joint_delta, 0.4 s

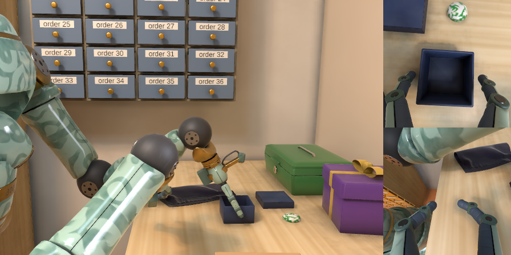R joints 31 21 -39 117 71 -81 52, 305 56 72, -11 77 -63, 99 14 0, 26, tips 0 -18 96, 0 18 97. L joints 30 6 -16 101 5 -96 107, 479 119 30, 50 0 -87, 1 -100 0, 79, tips 0 45 97, 0 -45 97. Torso joints 389. Camera 346 -538 299, 6 99 -16, 100 -6 1

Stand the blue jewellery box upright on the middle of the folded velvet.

R500500500500500500500501t500499500i500500500 L500500500501500500500486t500493500i500508500
